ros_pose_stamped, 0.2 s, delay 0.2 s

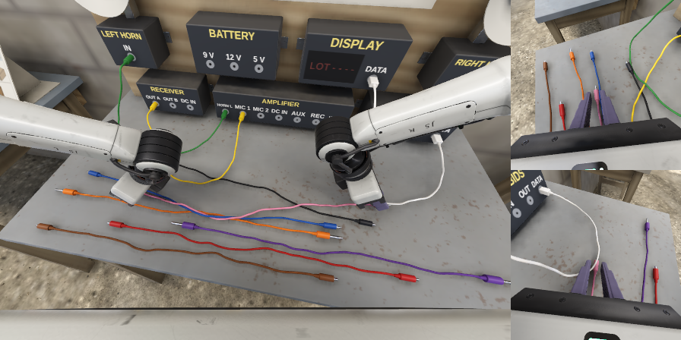R 385 -297 33, -1 -64 -77, -100 2 0, 24. L 422 305 31, 23 60 -77, 93 -37 0, 21. Base. Head 0 54. Camera 144 0 480, 59 0 -81, 0 -100 0
right_pose: {position: {x: 0.3851, y: -0.2974, z: 0.0329}, orientation: {x: 0.659, y: -0.669, z: 0.240, w: 0.244}}
right_gripper: {position: 0.0245}
left_pose: {position: {x: 0.4223, y: 0.3049, z: 0.0311}, orientation: {x: -0.777, y: -0.529, z: -0.282, w: 0.193}}
left_gripper: {position: 0.0215}
base: {forward: 0.0000, left: 0.0000, turn_left: 0.000}
head: {pan: -0.001, tilt: 0.936}

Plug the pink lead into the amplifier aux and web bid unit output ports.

right_pose: {position: {x: 0.3852, y: -0.2976, z: 0.0185}, orientation: {x: 0.660, y: -0.669, z: 0.240, w: 0.242}}
left_pose: {position: {x: 0.4224, y: 0.3046, z: 0.0168}, orientation: {x: -0.777, y: -0.529, z: -0.282, w: 0.191}}
base: {forward: 0.0002, left: 0.0000, turn_left: 0.000}
